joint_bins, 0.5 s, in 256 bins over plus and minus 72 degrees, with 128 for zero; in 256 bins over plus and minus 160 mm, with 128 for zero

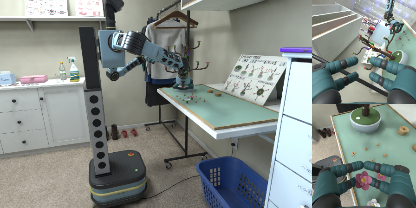R joints 79 88 -102 106 130 -43 15, 444 -301 904, 30 64 -70, 91 -42 1, 0, tips 19 -8 108, 19 7 108, -19 10 109, -19 -13 109. L joints -9 17 24 121 115 -74 -39, 422 199 1091, 42 -89 18, -32 -33 -89, 20, tips 19 18 109, 19 -18 109, -19 -19 109, -19 19 109. Torso joints 705. Base. Camera -69 -1425 1168, 27 92 -29, 96 -29 -3

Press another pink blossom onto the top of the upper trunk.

141 130 149 143 117 111 165 0 128 128 128 128 127 127 128 126 127 128 129 127 128 128 128 128 128 128 128 47 128 128 128 128 128 128 128 128 128 128 128 128 128 128 128 128
